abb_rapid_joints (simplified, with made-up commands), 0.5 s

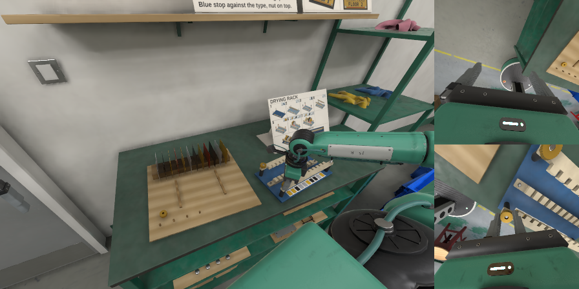R joints 61 101 -80 127 -96 72 -9, 342 -501 88, 0 0 -100, 60 -80 -1, 27. L joints 98 55 -86 107 97 -98 53, 553 288 264, 0 0 -100, 0 -100 0, 110. Torso joints 621. Base. Head -32 38. Camera 127 -46 624, 67 -41 -62, -53 -85 0
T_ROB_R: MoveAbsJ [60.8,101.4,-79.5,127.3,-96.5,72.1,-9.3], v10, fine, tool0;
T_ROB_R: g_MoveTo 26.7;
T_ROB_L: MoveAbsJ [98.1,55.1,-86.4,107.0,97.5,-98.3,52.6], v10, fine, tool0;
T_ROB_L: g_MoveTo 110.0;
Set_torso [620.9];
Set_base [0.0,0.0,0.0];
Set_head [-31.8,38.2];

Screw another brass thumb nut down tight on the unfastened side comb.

T_ROB_R: MoveAbsJ [62.8,101.4,-81.7,127.3,-97.0,71.9,52.4], v20, fine, tool0;
T_ROB_R: g_MoveTo 16.3;
T_ROB_L: MoveAbsJ [98.0,55.1,-86.5,107.1,97.4,-98.2,52.6], v10, fine, tool0;
Set_torso [622.2];
